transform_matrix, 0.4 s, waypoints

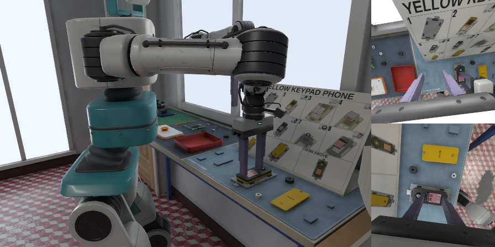R 424 -95 823, 0 0 -100, -88 -47 0, 57. L 445 97 985, 0 0 -100, 47 -88 0, 60. Base. Camera 171 -805 1187, 7 96 -28, 100 -8 -3
right matrix: 0.469 -0.883 0.002 0.424 -0.883 -0.469 0.001 -0.095 0.000 -0.003 -1.000 0.823; gripper: 0.057
left matrix: 0.884 0.468 0.002 0.445 0.468 -0.884 0.000 0.097 0.001 0.001 -1.000 0.985; gripper: 0.060
base: 0.000 0.000 0.000

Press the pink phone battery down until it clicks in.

right matrix: 0.470 -0.883 -0.006 0.424 -0.883 -0.470 0.003 -0.095 -0.006 0.004 -1.000 0.824; gripper: 0.017
left matrix: 0.883 0.469 0.003 0.444 0.469 -0.883 -0.001 0.097 0.002 0.002 -1.000 0.984
